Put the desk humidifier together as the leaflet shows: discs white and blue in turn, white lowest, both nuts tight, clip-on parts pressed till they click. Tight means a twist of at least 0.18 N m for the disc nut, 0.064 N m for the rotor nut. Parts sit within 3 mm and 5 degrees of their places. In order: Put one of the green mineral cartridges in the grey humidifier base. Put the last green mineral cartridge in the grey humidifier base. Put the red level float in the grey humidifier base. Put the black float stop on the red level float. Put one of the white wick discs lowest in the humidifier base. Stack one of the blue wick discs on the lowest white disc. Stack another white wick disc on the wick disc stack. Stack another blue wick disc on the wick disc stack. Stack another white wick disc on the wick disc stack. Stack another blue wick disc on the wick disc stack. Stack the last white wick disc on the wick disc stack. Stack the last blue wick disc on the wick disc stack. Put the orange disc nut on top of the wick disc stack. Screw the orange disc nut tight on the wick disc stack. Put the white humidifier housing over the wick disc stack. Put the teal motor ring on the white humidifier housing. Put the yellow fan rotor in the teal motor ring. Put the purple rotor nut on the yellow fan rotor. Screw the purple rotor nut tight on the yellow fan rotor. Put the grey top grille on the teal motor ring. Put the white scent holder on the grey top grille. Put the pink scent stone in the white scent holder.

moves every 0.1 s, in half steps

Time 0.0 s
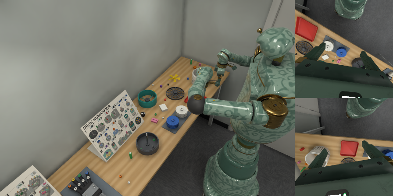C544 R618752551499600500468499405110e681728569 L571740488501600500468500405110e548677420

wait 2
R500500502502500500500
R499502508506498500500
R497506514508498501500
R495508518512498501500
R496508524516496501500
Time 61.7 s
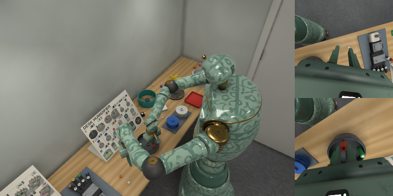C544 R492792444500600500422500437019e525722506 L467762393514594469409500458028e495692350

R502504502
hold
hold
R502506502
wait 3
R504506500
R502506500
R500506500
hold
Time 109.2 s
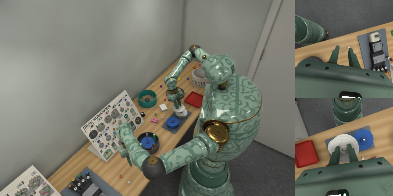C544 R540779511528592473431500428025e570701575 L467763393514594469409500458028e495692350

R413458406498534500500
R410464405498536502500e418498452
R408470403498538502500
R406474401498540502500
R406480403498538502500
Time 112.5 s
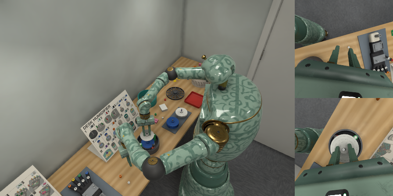C544 R484780453505592461401500486025e527712528 L467763393514594469409500458028e495693350

hold
hold
R502514502
R502534502
R502556502
R502568502
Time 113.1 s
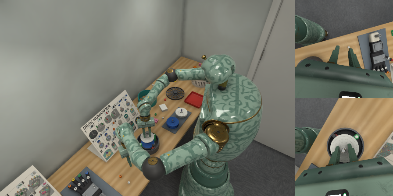C544 R484787453505592460401500486025e528716527 L467763393514594469409500458028e495693350

R500564502
R500552502
R502530502
R502512502
hold
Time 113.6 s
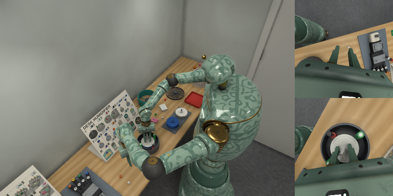C544 R484798453505592460401499486025e529723524 L467762393514594469409500458028e495692350

hold
R500500500
hold
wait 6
R500500500500500500514
R500500500500500500510
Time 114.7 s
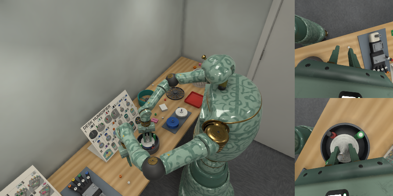C544 R484798453505592460401500486039e529723523 L467763393514594469409500458028e495693350

hold
hold
R502496500
R502484500
R500464502
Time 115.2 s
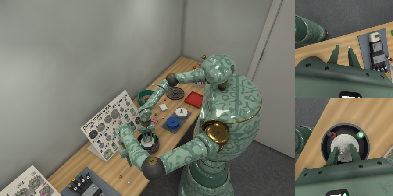C544 R484797453505592460401500486035e528722524 L467763393515594469409500458028e495693350

R500438502
R502416500
R502408498
R502412500
R513430509
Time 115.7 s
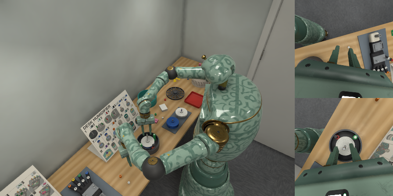C544 R484776453505592461401499486035e527710529 L467763393515594469409500458028e495693350

R526446524498500500510
R550462546
R569480565
R582496576
R588508580
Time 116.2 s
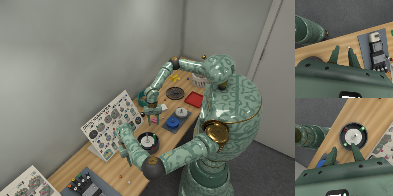C544 R498768467504592460401498486045e536704547 L467763393515594469409500458028e495693350

R590518581
R590526581
R588536580
R584546578502500496500
R571552565
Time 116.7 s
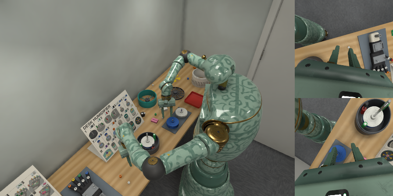C544 R521775488504592460401499487045e558706568 L467763393515594469409500458028e495693350

R558554550
R536548531
R519538517
R506524506
R502512502
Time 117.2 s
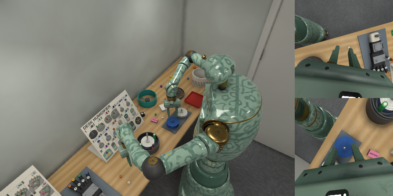C544 R530786496505592460401499486045e567710572 L467763393515594469409500458028e495693350

R500506500
hold
hold
R502500500
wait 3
R502510500
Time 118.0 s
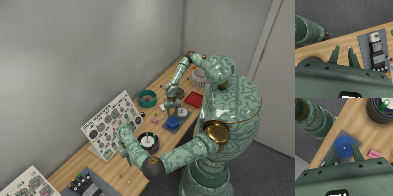C544 R530787496505592460401500487045e567711572 L467763393514594469409500458028e495693350

R504522500
R504534500
R502540500
R502540500
R502532500
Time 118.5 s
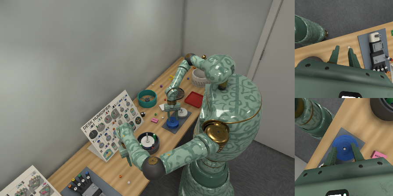C544 R530796495505592460401500487045e566716571 L467763393514594469409500458028e495693350

R500518502
R502508500
R502502500
hold
R500500500500500500460
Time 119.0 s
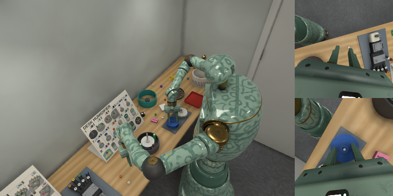C544 R531799496505592460401500487045e566717570 L467763393514594469409500458028e495693350

R500500500500500500460
R500500500500500502472
hold
hold
hold
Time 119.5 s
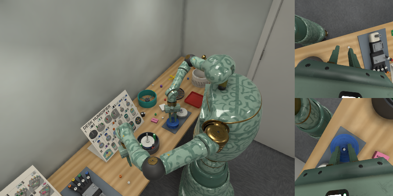C544 R530799496504592460401499487025e566717570 L467763393515594469409500458028e495693350

R502484500
R502462500
R500442496500502498500
R491430491
R468426472500504500500e471464492
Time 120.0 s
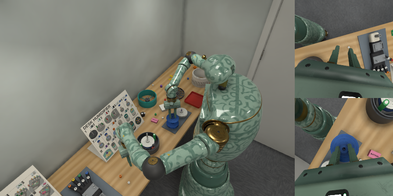C544 R529786494504592460401500488025e566712572 L467762393514594469409500458028e495693350

R446426450500508500500e446468476
R427434433500512500500e427476459
R416444424498514502500e420484446
R412452418498516502500
R409460415498518502500
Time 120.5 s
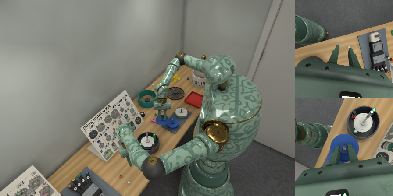C544 R508771475500592460400500500025e547706560 L467762393514594469409500458028e495693350

R407470413500516502500
R407480415500514502500
R414496422498512502500
R427512433498510502500
R450526456500506504500
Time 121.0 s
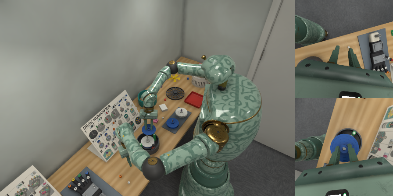C544 R486769455496592460401501511025e530706537 L467763393514594469409500458028e495693350

R474532478
R492526495
R496516500
R500508502
hold
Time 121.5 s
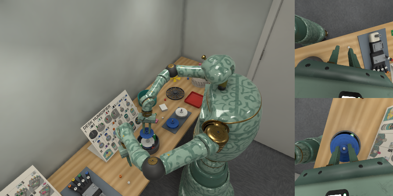C544 R484774453495592461401499511025e528710532 L467763393514594469409500458028e495693350

hold
R502500500
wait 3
R502504500
R502508502
R502510502
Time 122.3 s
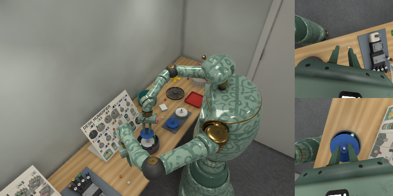C544 R484775454495592461401499511025e529710533 L467763393515594469409500458028e495693350

R502510500
R502510500
R502510500
R500510500
R502510500
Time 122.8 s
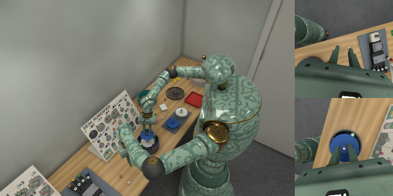C544 R484778453495592461401499511025e529712532 L467763393515594469409500458028e495693350

R502510500
R502510502
hold
hold
hold
R502512502
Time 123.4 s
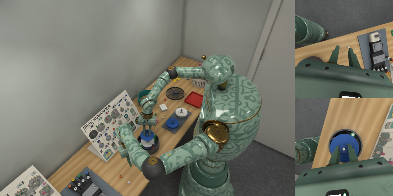C544 R484780453495592460401499511025e529713532 L467763393515594469409500458028e495693350

R502528502
R502546502
R502556502
R502554502
R502542502
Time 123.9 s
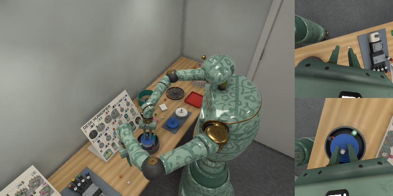C544 R484792453495592460401499511025e530720530 L467763393515594469409500458028e495693350

R502524502
R502510502
hold
hold
R502498500
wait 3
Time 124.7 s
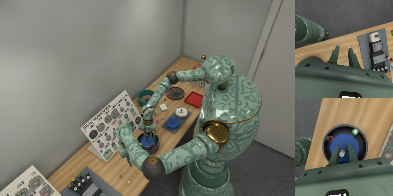C544 R484795453495592460401499512025e530722529 L467763393515594469409500458028e495693350

R500500500500500500514
R500500500500500500510
hold
hold
R502492502
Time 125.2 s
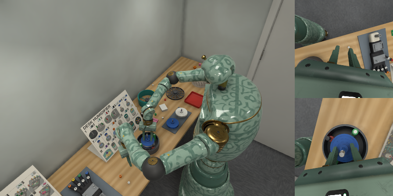C544 R484795453495592460401499512039e530722529 L467763393514594469409500458028e495693350

R502476502
R502452502
R500424500
R502410500
R504418502500498498500
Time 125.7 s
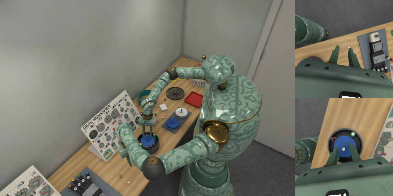C544 R484780454494592461401499512035e529713532 L467763393515594469409500458028e495693350

R513434511500494498500
R535450533500488500500
R559464560500478500510
R580478580500468498500
R591490593500460498500
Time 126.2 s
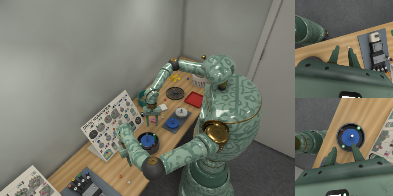C544 R496768465500592460400499496045e535705546 L467763393515594469409500458028e495693350

R598500599500454498500
R600508599502450498500
R600514599502448496500
R600518599502446496500
R598524601502448496500
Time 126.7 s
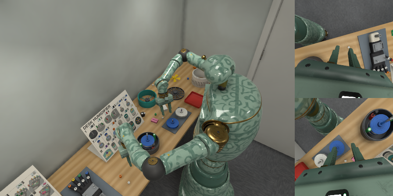C544 R519769489516592464410499457045e555701566 L467763393515594469409500458028e495693350

R596528601502450498500
R596534599502454498500
R591538593502460498500
R578544580502470498500
R561546564502478498500
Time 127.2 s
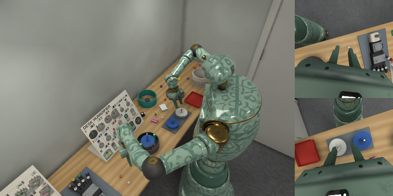C544 R545779516529592473435498424045e577701577 L467762393515594469409500458028e495693350

R539544541
R522536522502496498500
R509524507
R502512502
hold
